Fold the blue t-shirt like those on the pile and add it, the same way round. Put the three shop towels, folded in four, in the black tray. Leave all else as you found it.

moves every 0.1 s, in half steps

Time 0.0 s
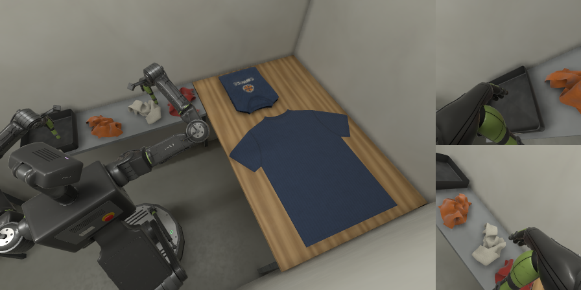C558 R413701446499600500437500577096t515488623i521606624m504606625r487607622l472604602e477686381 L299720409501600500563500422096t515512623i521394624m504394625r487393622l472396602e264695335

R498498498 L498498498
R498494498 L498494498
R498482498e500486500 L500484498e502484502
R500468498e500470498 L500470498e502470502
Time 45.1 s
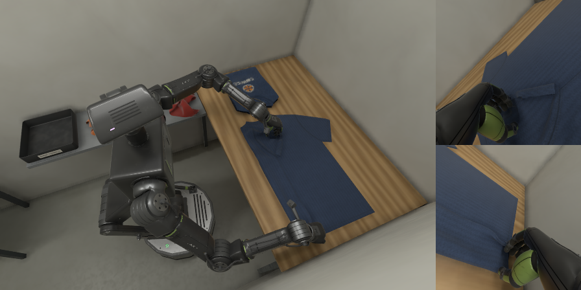C558 R589749295498600500598502519031t515524624i521570625m504569625r488570622l472571609e498726271 L568749419498600500401498484030t515476624i521431625m504431625r488430622l472428610e484684460

R484534493500500506500 L474534492
R488530495 L482530497500502504500
R502514502498498502500 L502516502
R516504507 L520504507500500502500
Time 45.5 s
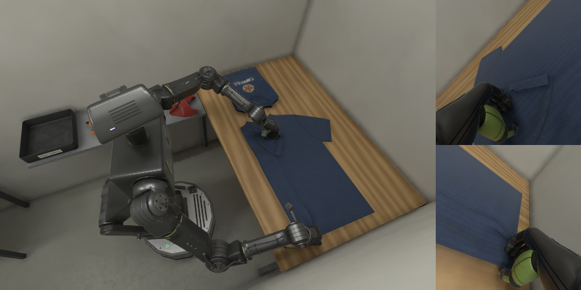C558 R588755294495600499598505519031t515524624i521570625m504569625r488570622l472571609e497727270 L566754419495600500401495484030t515476624i521431625m504431625r488430622l472428610e484686460

R523498511500500500500 L530498508
R523498511 L529498510
R521496509 L527498510
R521496509 L527496510
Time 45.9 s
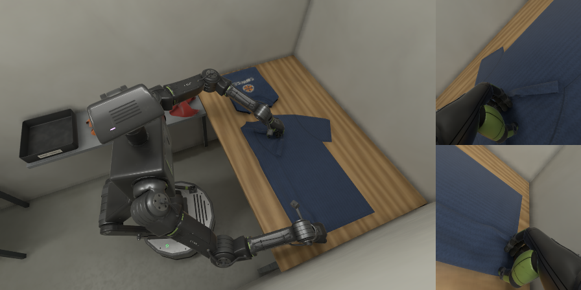C558 R593755296495600499598505519030t515524624i521570625m504569625r488570622l472571609e501724274 L573754420494600499401494484030t515476624i521431625m504431625r488430622l472428610e487687457

R521496509 L530496508
R523498509 L529498510
R523498509 L529498510
R521498509 L529498510
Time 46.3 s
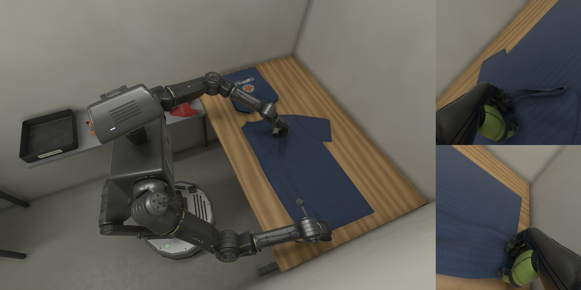C558 R599755298495600499598505519030t515524624i521569625m504569625r488570622l472571609e505721278 L580754422494600499401494484030t515476624i521431625m504431625r488430622l472428610e490688452

R521496509 L527498510
R523496509 L527498510
R523498509 L529496510
R523498509 L528498508
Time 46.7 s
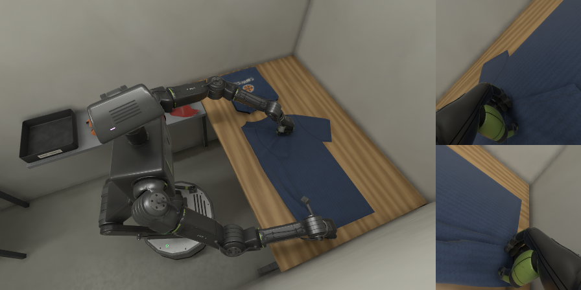C558 R605755300495600499598505519030t515524624i521569625m504569625r488570622l472571609e509717282 L587754425494600499401494484030t515476624i521431625m504431625r488430622l472428610e494689446

R521498509 L527498510
R521496511 L527498510
R521496509 L529496510
R519496509 L526496508
